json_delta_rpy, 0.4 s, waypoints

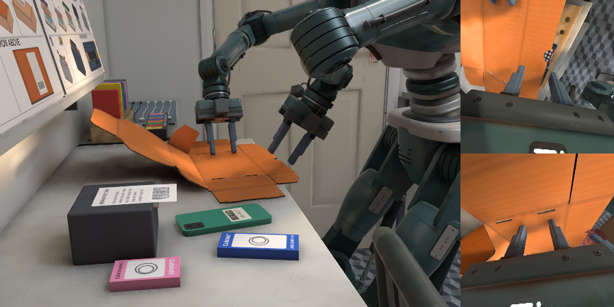R 439 -89 18, -2 47 -88, -100 -4 0, 42. L 320 17 25, 53 -8 -84, -85 -5 -53, 45. Base. Camera 612 1005 302, -17 -95 -26, -98 18 -3

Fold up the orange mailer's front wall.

{"right": {"position": {"x": -0.9, "y": 0.0, "z": -14.9}, "rotation": {"roll": -0.7, "pitch": 0.1, "yaw": 0.0}}, "left": {"position": {"x": 23.1, "y": 2.4, "z": -9.9}, "rotation": {"roll": -0.1, "pitch": 0.1, "yaw": 0.0}}, "base": {"forward": -0.1, "left": 0.0, "turn_left": 0.0}}
